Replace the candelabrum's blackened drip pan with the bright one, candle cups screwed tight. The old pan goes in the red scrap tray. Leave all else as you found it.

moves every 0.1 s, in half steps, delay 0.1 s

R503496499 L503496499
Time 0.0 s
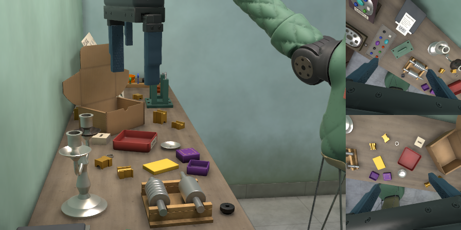C516 R477533540500600500449500586110e538463650 L485529405500600500449500586110e608491374

B502503500
B507510500
B514519500
B520528500
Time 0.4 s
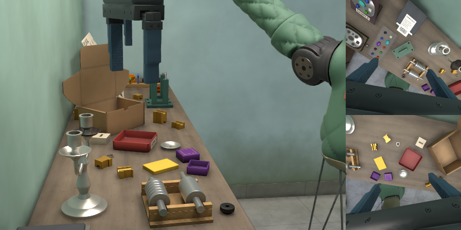C516 R476533535500600500449500586110e537463644 L485528400500600499449501586110e607491368

B525535499
B527538499
B528538500
B527537500
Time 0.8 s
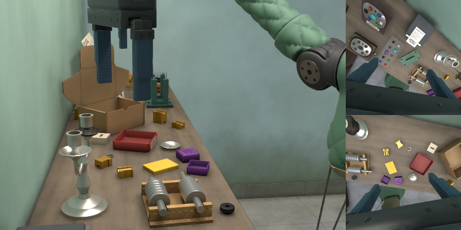C516 R474533514500600500449500586110e536463625 L483529379500600500449500586110e605491349

B522531500
B517525500
B511516501
hold
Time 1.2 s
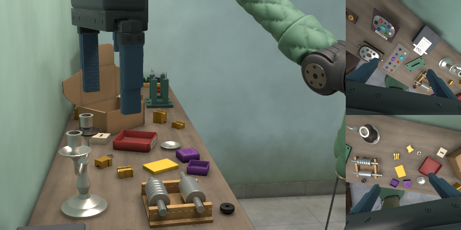C516 R473533501500600500449500586110e535463612 L482529366500600500449500586110e604490336

hold
hold
hold
hold
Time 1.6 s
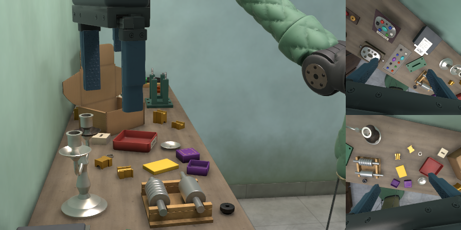C516 R473533502500600500449500586110e535463612 L482528367500600500449500586110e604490335

hold
hold
hold
hold
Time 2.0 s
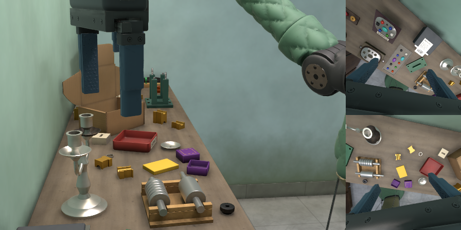C516 R473533501500600500449500586110e535463611 L482529366500600500449500586110e604491335

hold
R503508486499502506497 L497504521500506500496
R504520472499506513490 L489512547500512500489
R504532461499510518500 L483516571500518500500
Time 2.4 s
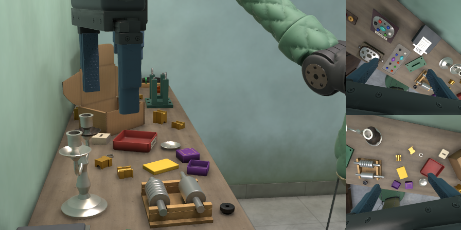C516 R473535498495600500451498587100e535462610 L480530371500600500453500588108e602491337

R506542450496512523494 L479520589500524500484
R506546446495514525500 L476522597500526500500e443512543
R506548446494514527493e473490447 L476522599502524501493e444510546
R507548444493514528500e453516457 L477520600502526501500
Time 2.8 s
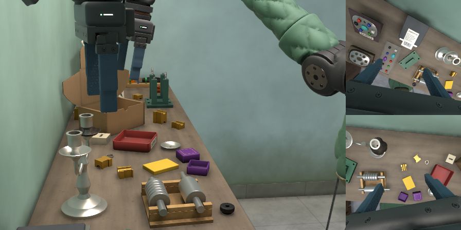C516 R474546487477597498461492592087e533456601 L475535392500600500470500595085e592492345

R505548443491514527493e443528458 L476522599500526500493
R505546443490512526500e448522447 L475522601500526500500
R505546443491512525494e444526445 L476524599502524501493
R506546441491512527500e433540443 L477522600501526503500
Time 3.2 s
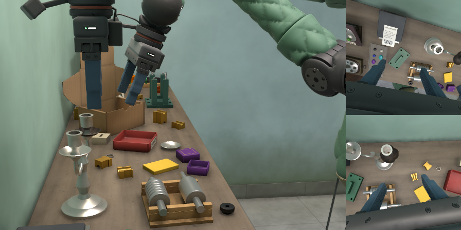C516 R474557474458591496472492596074e523461592 L468541414501600500489500599071e581494355

R506546441490512526493e428554445 L476520597501526503492
R506544446490512526500e429560443 L476522597500524500500
R507548444489512528493e433554432 L476524602500526500493
R501550443487510527500e434558425 L476522599500526500500
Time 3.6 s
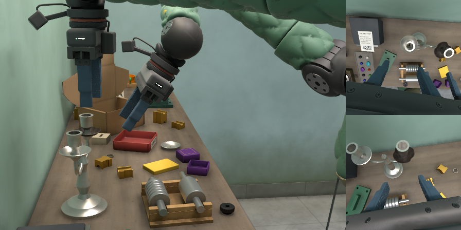C516 R474568462440580494483494598060e509471580 L462547436500600500509500600056e570497369

R498552443488510525500e438558423 L476520597502526501493
R483554458490508517500e452550431 L476520594501524503500
R469550470493504512500e464540447 L479520589499522502497
R468540484e472536468 L485516579500520500500
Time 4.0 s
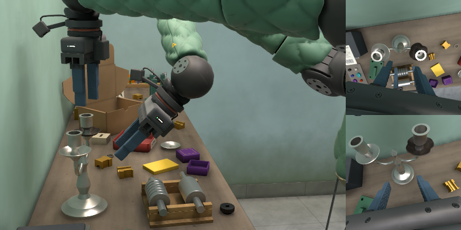C516 R470581452429570493489500599060e499480566 L456552458500600500528500596046e560501385

R475526495499500502497 L491510552502514501500
R488512497500500500497 L497502526
R499500497500500500497 L501496505
hold
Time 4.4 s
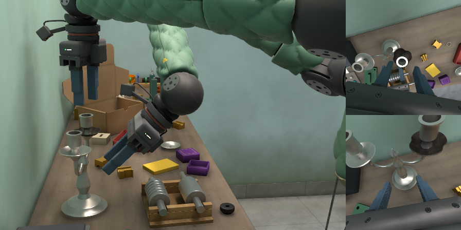C516 R466585451428570492490500599057e498483564 L454554465500600500534500594046e557502390

hold
hold
hold
hold
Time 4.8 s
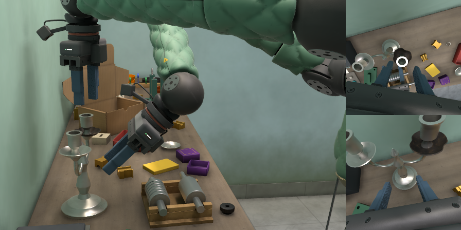C516 R466585451429570492490500599057e498483564 L454554465500600500534500594046e557502390

hold
R503496499
hold
R503496499 L504494498
R505494499 L506494497
L505494499
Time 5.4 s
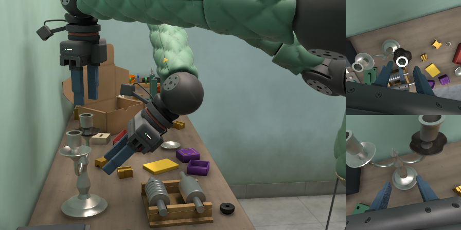C516 R466585451429570492490500599057e498483564 L455554465500600500534500594046e557502389

hold
R503496499
hold
R499498497 L503500499
R489510496 L504508498
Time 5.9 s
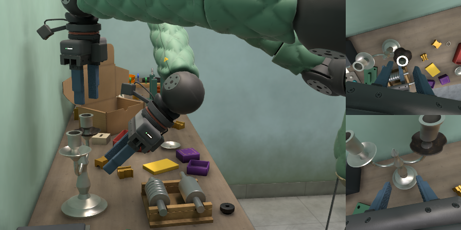C516 R467584451429570492490500599057e498483564 L455554465500600500534500594046e557502389

R477524496 L502518497
R466534494 L499530497
R461536491499500502492 L499536497500500500496
R465534493 L501534498
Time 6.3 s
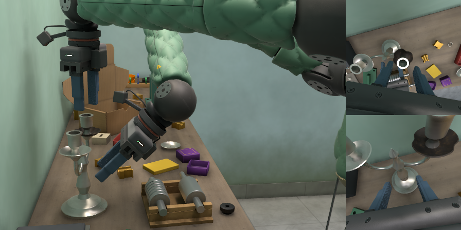C516 R460591450428570492490500599057e495487562 L454559465500600501534500594046e557506388

R472526496502500501487 L503526499
R479522497 L504522500
R481516496 L505516499
R489508498
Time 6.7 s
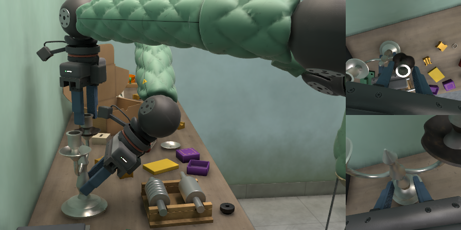C516 R453597449428569493490500599044e493491559 L454566464500600501534500594042e556509388

L503498499500500500497
L503496499500500500497
hold
hold
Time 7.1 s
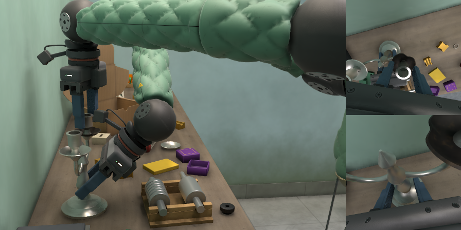C516 R452598449428569493490500599044e493491559 L454567464500600500534500594039e556509388

hold
R503496499500500500481 L503496499499500502482
hold
hold
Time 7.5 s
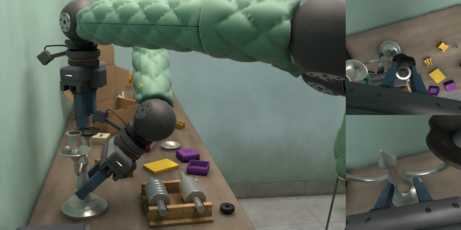C516 R452598449428569493490500599032e493491559 L454567464500600500534500594026e556509388

hold
L503496499500496500494
R503496499500500500493 L503496499500472500500
R503496499500500500504 L503496499500444500500
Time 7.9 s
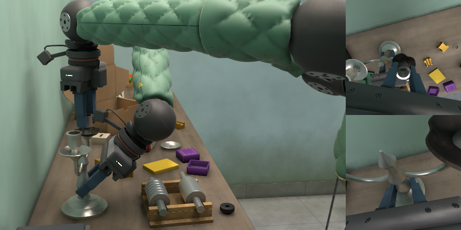C516 R452598449428569493490500599030e493491559 L454567464500600500526500597026e556509388

L503496499500418500500e495496518
L503496499500398500500
L503496499500392500500
L503496499500392500500e496486523
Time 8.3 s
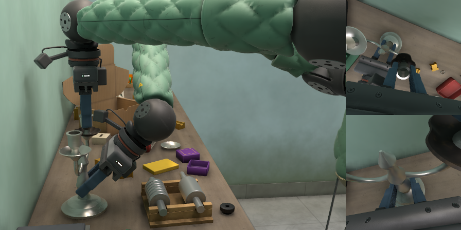C516 R452598449428569493490500599030e493491559 L454567464500600500456500590026e557504389

L503496499500390500500
L503496499500392500500
L503496499500390500500
L503496499500390500500e497486526
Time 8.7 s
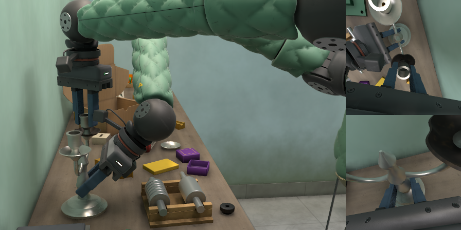C516 R452598449428570493490500599030e493491559 L454567464500600500404500527026e558498391

L503496499500390500500
L503496499500392500500
L503496499500392500500e495486529
L503496499500392500500
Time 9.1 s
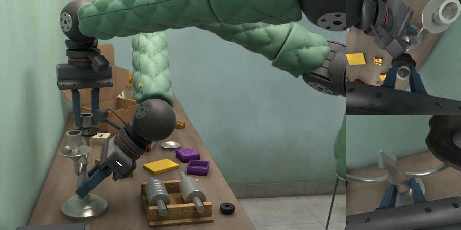C516 R452598449429570493490500599030e493491559 L454567464500600500416500446026e560491395

L503496499498392499500
L503496499498392499500
L503496499500392500500e497484537
L503496499500390500500
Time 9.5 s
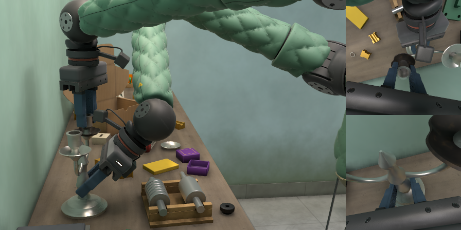C516 R452598449429570493490499599030e493491559 L454567464500600500483500401026e562484400

L503496499498392499500
L503496499500392500500
L503496499500390500500e496486544
L503496499498390499500
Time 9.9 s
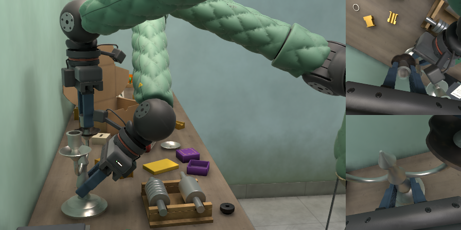C516 R452598449429570493490499599030e493491559 L454566464500600500562500421026e564477407

L503496499500390500500
L503496499500390500500e496490551
L503496499500392500500
L503496499500392500500
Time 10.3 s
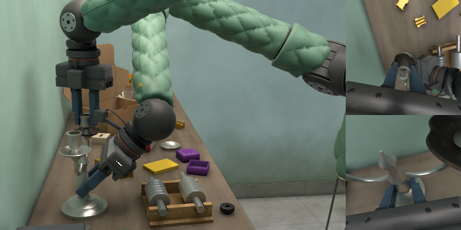C516 R452598449429570493490499599030e493491559 L454566464500600501600500493026e566470417

L503496499500398500500
L503496499500404500500e489508531
L503496499498418499500e481526496
L504496498500432500500e477538471
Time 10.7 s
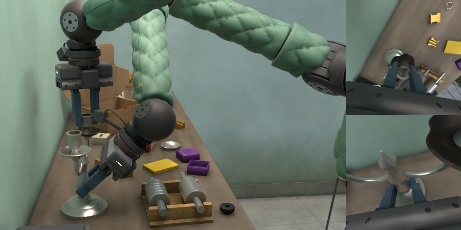C516 R452598449429570493490500599030e493491559 L454566465500600500580500561026e567467422

L504496498500456500500e479538476
hold
hold
L503496499500506500510e481530494
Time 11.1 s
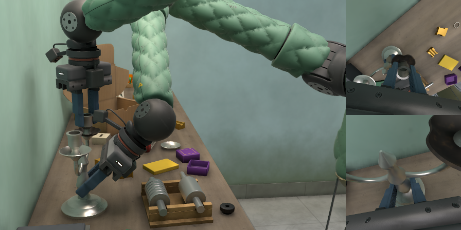C516 R452598449428570493490499599030e493491559 L454566464499600500566500575026e567469419

L503496499500518500500e477540475
L503496499500554500500e471554458
L504496500500590500500e467570444
L504498498500608500500e468578440
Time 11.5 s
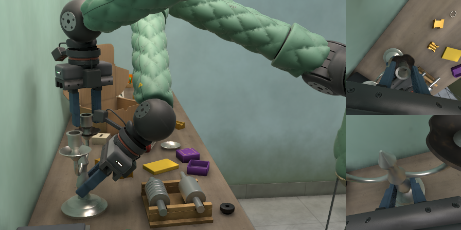C516 R452598449429570493490499599030e493491559 L454566465500600500590500543036e564475409

L504498498500610500500
L504496500500610500500
L504496500500606500500
L503498499500608500500
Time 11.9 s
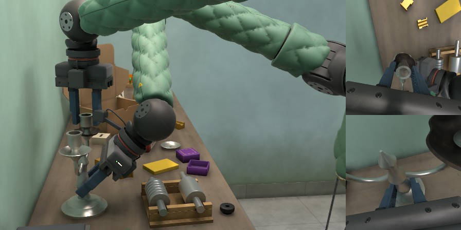C516 R452598449429570493490499599030e493491559 L454566464500600500593500462036e561485400

L503498499500610500500
L504496500500608500500
L504496500500610500500
L504498500500610500500
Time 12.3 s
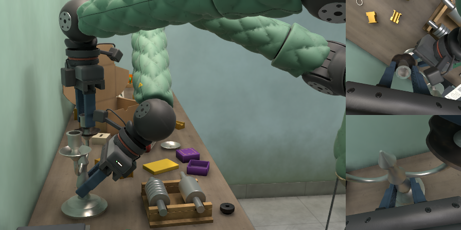C516 R452598449429570493490499599030e493491559 L454566464501600500534500406036e559493394

L503498499500610500500e483544497
L503498499500610500500
L503496499502612501500
L504496498502610501500
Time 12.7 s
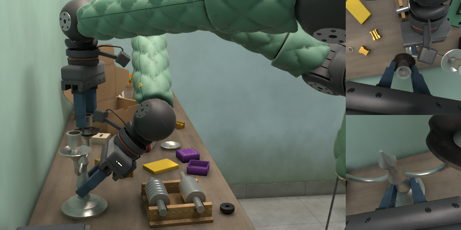C516 R452598449429570493490499599030e493491559 L454566464500600500453500412036e558499391

L503496499500610500500
L504498500500610500500e485536505
L503498502500610500500
L503496499500608500500
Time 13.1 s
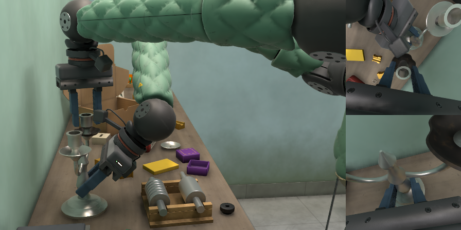C516 R452598449429570493490499599030e493491559 L454566464500600500403500476036e557504389

L503496499500610500500
L503496499500610500500
L504498500500610500500
L503498499500608500500
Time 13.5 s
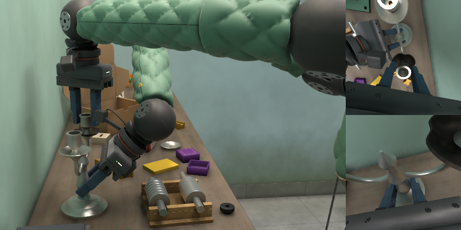C516 R452598449429570493490499599030e493491559 L454566464500600500417500556036e556510387

L503496499500610500500e491526508
L503496499500610500500
L504496500500612500500
L503498499500608500500
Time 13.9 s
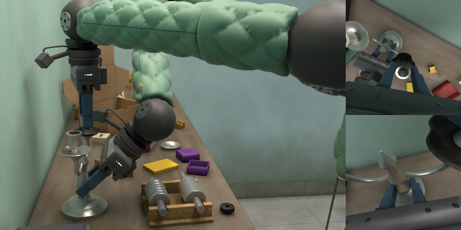C516 R452598449429570493490499599030e493491559 L454566464500600500486500599036e555514387

L503496499500600500488
L503498499500558500500
L504496498500504500500
L503496499500450500496
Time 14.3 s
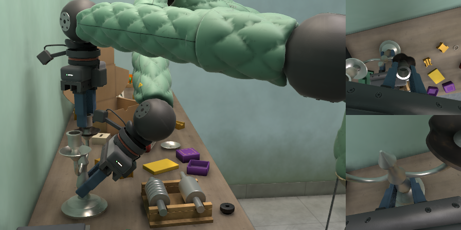C516 R452598449429570493490499599030e493491559 L454566464500600500529500596026e555516386

L503496499500408500500
L503496499500392500500e495492518
L503496499500392500500
L503496499500390500500
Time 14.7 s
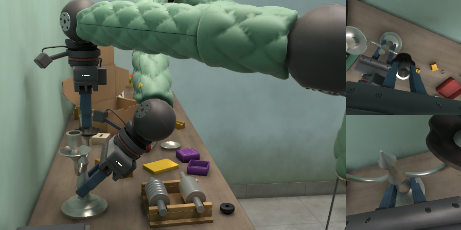C516 R452598449429570493490499599030e493491559 L454566464500600500455500589026e555513387

L503496499500390500500
L503496499500392500500e496488519
L503496499500392500500
L503496499500390500500
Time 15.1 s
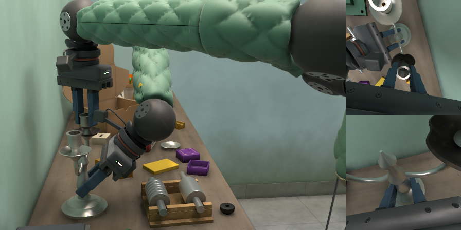C516 R452598449429570493490499599030e493491559 L454566464500600500404500526026e556508388

L503496499500392500500
L503496499500392500500
L503496499500392500500
L503496499500390500500e496486523
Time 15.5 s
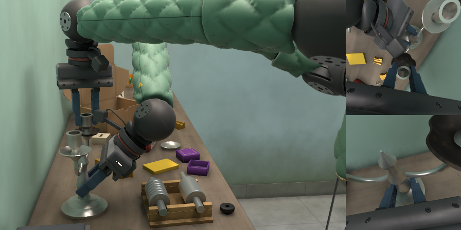C516 R452598449429570493490499599030e493491559 L454566464500600500416500446026e557503389

L503496499500390500500
L503496499498392499500
L503496499498390499500
L503496499500390500500
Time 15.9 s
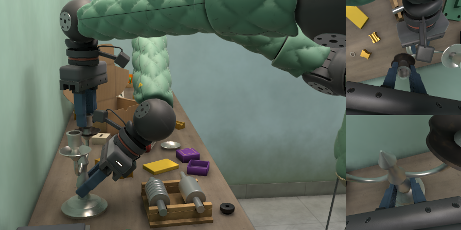C516 R452598449429570493490499599030e493491559 L454566464500600500484500401026e558497392

L503496499500392500500e497486526
L503496499500392500500
L503496499500390500500
L503496499500388500500
